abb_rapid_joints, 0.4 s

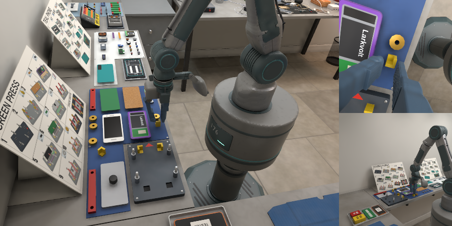R joints 11 18 134 0 28 -85, 400 -72 43, 0 0 -100, -96 29 0, 22. Torso joints 106. Base. Camera 754 540 657, -41 -65 -64, -87 49 6
MoveAbsJ [11.2,18.1,133.7,0.5,28.3,-84.8], vmax, fine, tool0;
g_MoveTo 22.1;
Set_torso [106.4];
Set_base [0.0,0.0,0.0];

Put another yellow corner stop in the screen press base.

MoveAbsJ [11.4,21.2,134.1,0.6,24.8,-85.5], vmax, fine, tool0;
Set_base [0.0,0.2,0.0];
